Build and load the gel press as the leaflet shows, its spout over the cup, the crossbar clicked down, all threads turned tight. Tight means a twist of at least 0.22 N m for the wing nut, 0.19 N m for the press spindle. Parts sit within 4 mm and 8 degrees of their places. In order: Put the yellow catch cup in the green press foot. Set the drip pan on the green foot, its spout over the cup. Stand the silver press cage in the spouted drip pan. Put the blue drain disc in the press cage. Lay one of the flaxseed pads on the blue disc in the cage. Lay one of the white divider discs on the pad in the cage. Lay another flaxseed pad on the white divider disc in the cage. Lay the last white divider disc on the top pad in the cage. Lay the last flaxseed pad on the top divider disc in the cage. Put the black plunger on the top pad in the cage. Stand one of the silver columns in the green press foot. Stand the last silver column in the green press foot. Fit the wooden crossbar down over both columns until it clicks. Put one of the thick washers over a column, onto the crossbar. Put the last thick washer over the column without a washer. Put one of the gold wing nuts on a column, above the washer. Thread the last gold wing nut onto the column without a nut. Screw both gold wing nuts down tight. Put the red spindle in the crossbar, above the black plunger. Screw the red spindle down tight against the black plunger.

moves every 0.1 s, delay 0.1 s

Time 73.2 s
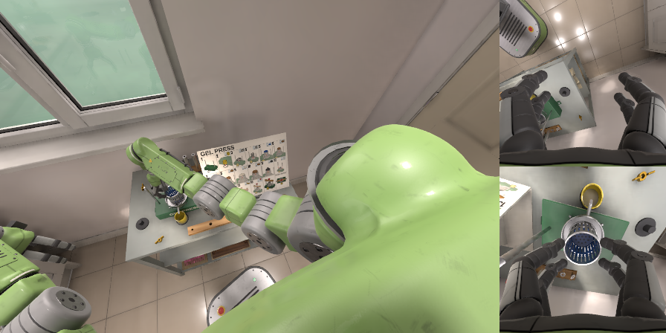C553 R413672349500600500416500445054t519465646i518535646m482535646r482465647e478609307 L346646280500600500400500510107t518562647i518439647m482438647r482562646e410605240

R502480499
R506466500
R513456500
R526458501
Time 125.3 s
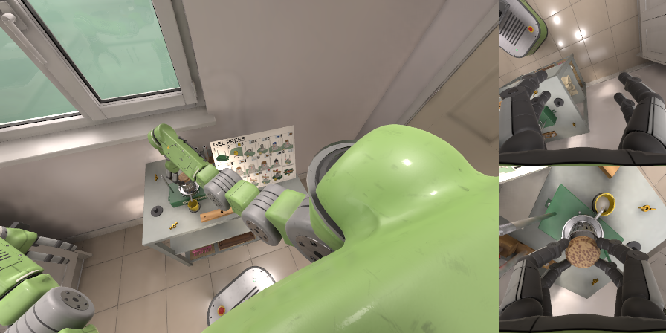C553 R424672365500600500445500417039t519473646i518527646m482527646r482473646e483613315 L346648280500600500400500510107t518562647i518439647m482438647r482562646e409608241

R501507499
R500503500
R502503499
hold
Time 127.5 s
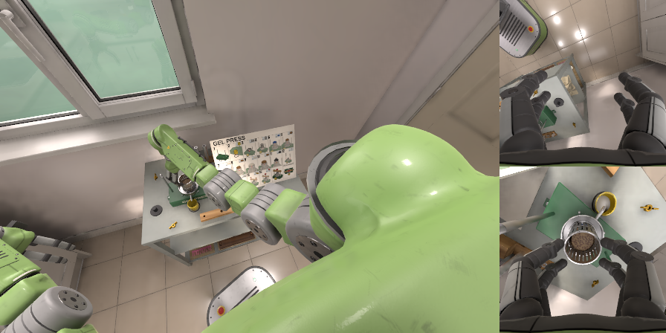C553 R424672365500600500445500417054t518465646i518535646m482535646r482465646e483612315 L346646280500600500400500510107t518562647i518439647m482438647r482562646e409607241

R502499499
hold
R502497499
R502488500
R501475500
R501456499
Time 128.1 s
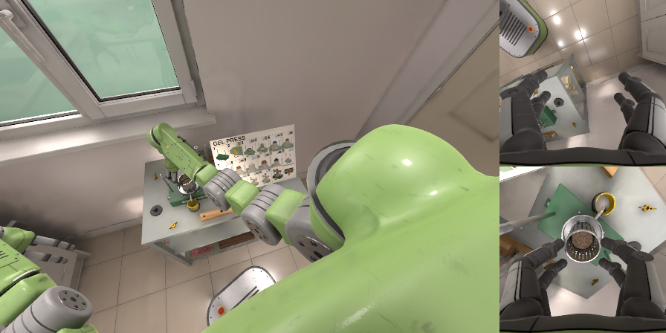C553 R424668365500600500445500417054t518465646i518535646m482535646r482465646e483612315 L346646280500600500400500510107t518562647i518439647m482438647r482562646e409607240

R502441499
R502433499
R502434499
R501445499
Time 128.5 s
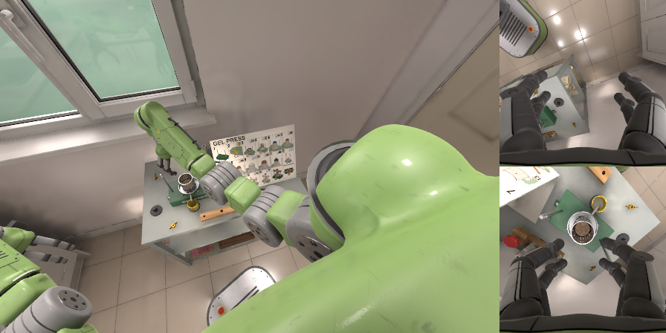C553 R424643365499600501445500417054t518465646i518535646m482535646r482465646e481602317 L346646280500600500400500510107t518562647i518439647m482438647r482562646e409607241

R501460500
R502478500
hold
R502499499
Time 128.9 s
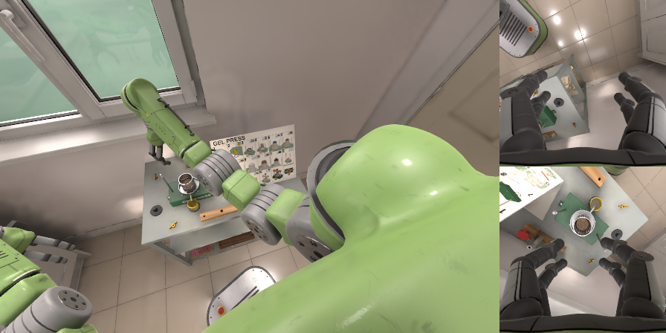C553 R424632365500600500445500417054t518465646i518535646m482535646r482465646e480594318 L346646280500600500400500510107t518562647i518439647m482438647r482562646e409607241

hold
hold
B499496499
B496488499
B494478498
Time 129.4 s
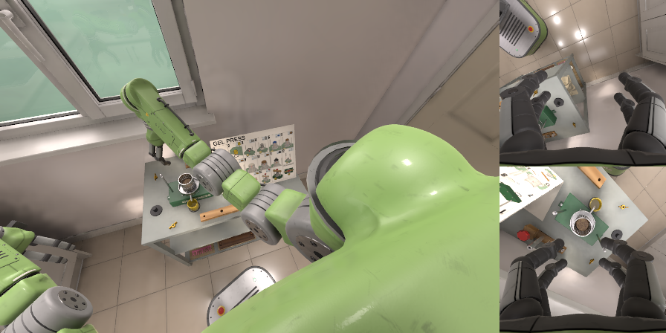C553 R424632365500600500445500417054t518465646i518535646m482535646r482465646e482594318 L347646280500600500400500510107t518562647i518439647m482438647r482562646e411607241

B491470497
B489462495
R506499501 B486454494
B484447494
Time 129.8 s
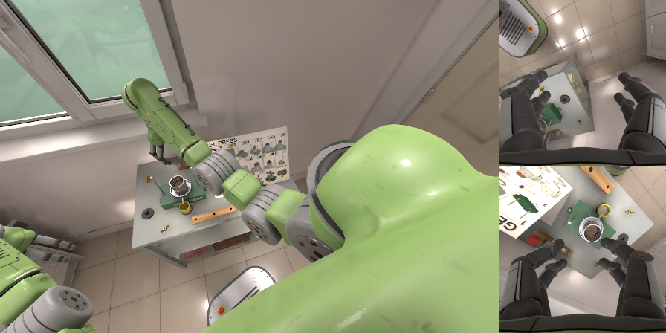C553 R425632366500600500445500417054t518465646i518535646m482535646r482465646e484594319 L347646280500600500400500510107t518562647i518439647m482438647r482562646e413607242

B483442493
B481437493
B480434492
B479431492
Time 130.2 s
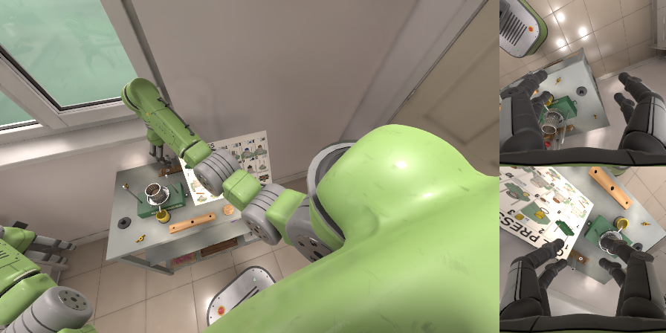C553 R424632365500600500445500417054t518465646i518535646m482535646r482465646e485594319 L347646280500600500400500510107t518562647i518439647m482438647r482562646e414607242

B479430491
B479428491
B479430491
B479431492
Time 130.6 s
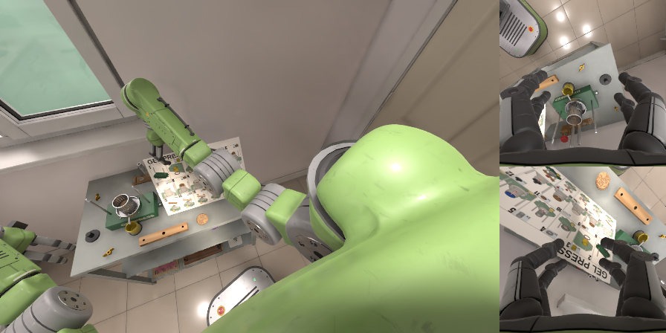C553 R424632365500600500445500417054t518465646i518535646m482535646r482465646e484594319 L346646280500600500400500510107t518562647i518439647m482438647r482562646e413607242

B480435493
B482439493
B484445493
B485450494
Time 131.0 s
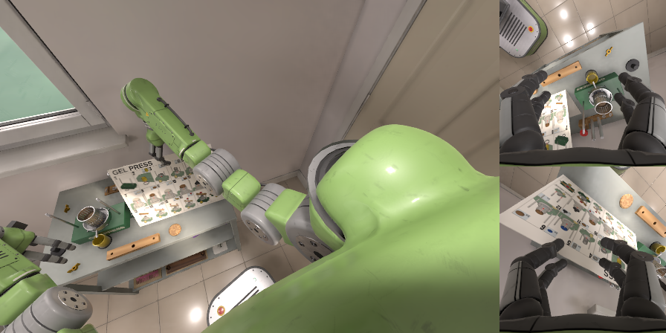C553 R423632365500600500445500417054t518465646i518535646m482535646r482465646e482594318 L346646279500600500400500510107t518562647i518439647m482438647r482562646e411607242

B487457495
B490465496
B493474496
B495482498
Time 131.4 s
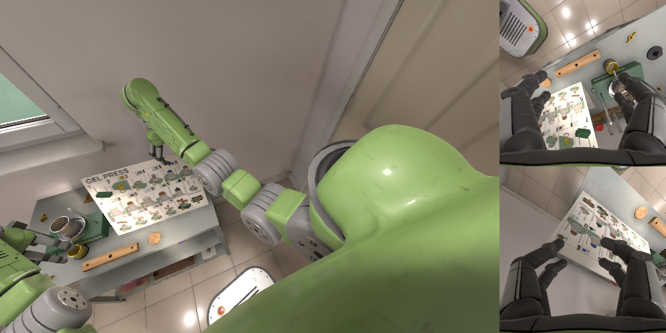C553 R423632365499600500445499417054t518465646i518535646m482535646r482465646e480594318 L346646279500600500400500510107t518562647i518439647m482438647r482562646e409607241

B497491499
hold
hold
hold
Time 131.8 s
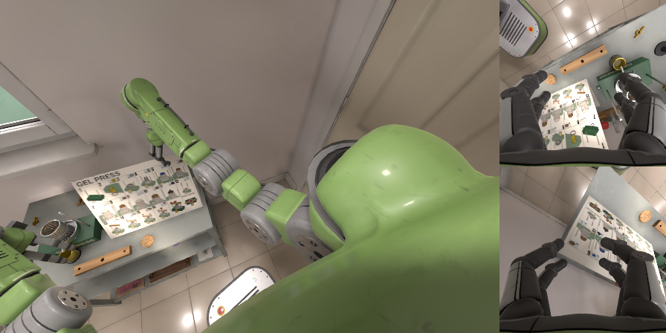C553 R424632365500600500445500417054t518465646i518535646m482535646r482465646e480594317 L346646280500600500400500510107t518562647i518439647m482438647r482562646e409607240

hold
hold
hold
hold
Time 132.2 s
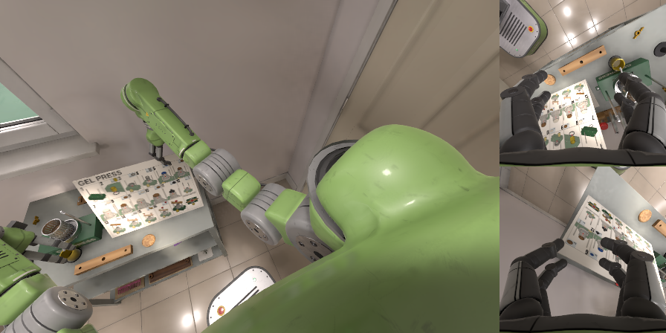C553 R424632365500600500445500417054t518465646i518535646m482535646r482465646e480594318 L346646280500600500400500510107t518562647i518439647m482438647r482562646e409607241

hold
hold
hold
B500496505
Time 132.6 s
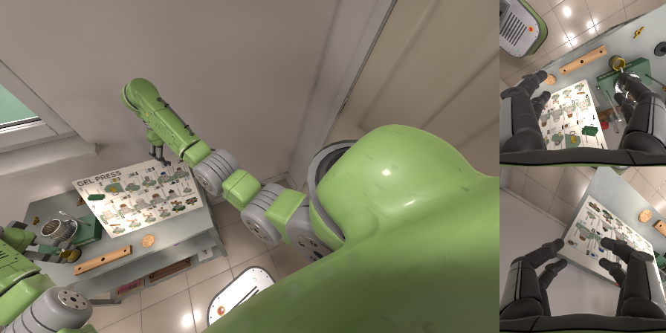C553 R424632365500600500445500417054t518465646i518535646m482535646r482465646e480594318 L346646280500600500400500510107t518562647i518439647m482438647r482562646e409607241

B499490512
B499484521
B499478529
B499472537
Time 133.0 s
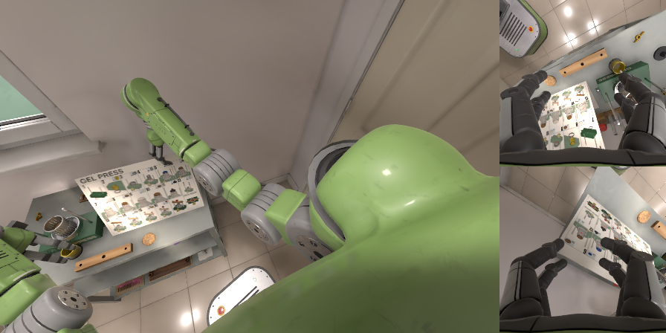C553 R424632365500600500445500417054t518465646i518535646m482535646r482465646e481594318 L347646280500600500400500510107t518562647i518439647m482438647r482562646e411607241

B499465545
B500460551
B500456558
B500452564
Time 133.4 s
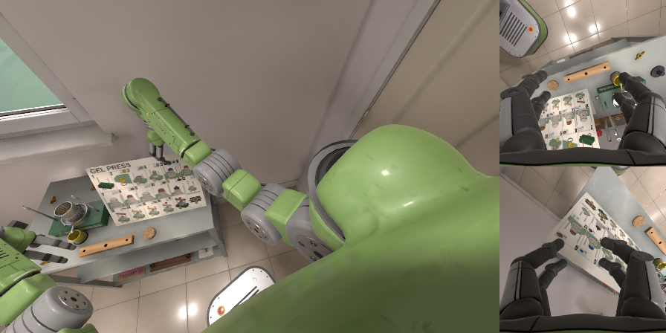C553 R424632365500600500445500417054t518465646i518535646m482535646r482465646e480594319 L347646280500600500400500510107t518562647i518439647m482438647r482562646e411607240

B500447570
B500443574
B500440578
B500437582
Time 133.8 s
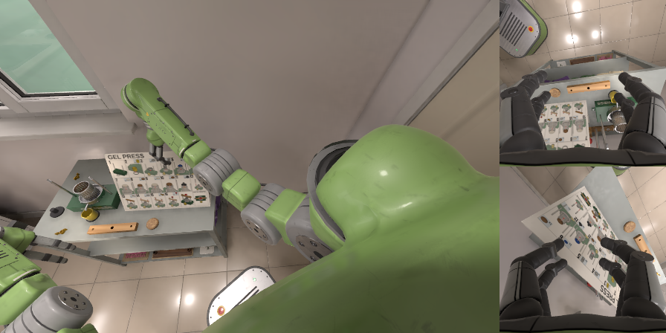C553 R424632365500600500445500417054t518465646i518535646m482535646r482465646e480594318 L347646280500600500400500510107t518562647i518439647m482438647r482562646e409607241

B501435585
B501433587
B501433588
B501433588
